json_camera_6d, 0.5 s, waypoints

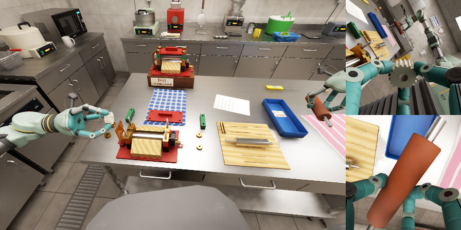R 599 -32 557, 0 72 70, 94 23 -24, 25, tips 0 -33 147, 6 13 140, -5 13 140. L -219 12 458, 99 -9 8, -1 -71 -70, 33, tips 0 25 145, 22 -12 146, -21 -12 146. Base. Head -7 45. Camera 571, 0 -71 -70
{"right": {"position": [0.599, -0.032, 0.557], "rotation": [0.330, -0.656, 0.679, 0.944, 0.231, -0.235], "gripper": 0.025, "thumb": [0.000, -0.033, 0.147], "index": [0.006, 0.013, 0.140], "middle": [-0.005, 0.013, 0.140]}, "left": {"position": [-0.219, 0.012, 0.458], "rotation": [-0.124, -0.698, 0.706, -0.010, -0.710, -0.704], "gripper": 0.033, "thumb": [0.000, 0.025, 0.145], "index": [0.022, -0.012, 0.146], "middle": [-0.021, -0.012, 0.146]}, "base": [0.000, 0.000, 0.000], "head": [-0.121, 0.779]}

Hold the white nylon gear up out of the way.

{"right": {"position": [0.599, -0.036, 0.556], "rotation": [0.329, -0.657, 0.678, 0.944, 0.232, -0.233], "gripper": 0.010, "thumb": [0.000, 0.000, 0.131], "index": [-0.008, -0.005, 0.127], "middle": [0.009, -0.005, 0.126]}, "left": {"position": [-0.219, 0.012, 0.459], "rotation": [-0.124, -0.697, 0.706, -0.010, -0.710, -0.704], "gripper": 0.018, "thumb": [0.000, 0.015, 0.142], "index": [0.009, -0.005, 0.140], "middle": [-0.009, -0.005, 0.141]}, "base": [-0.018, -0.125, 0.175], "head": [-0.120, 0.779]}
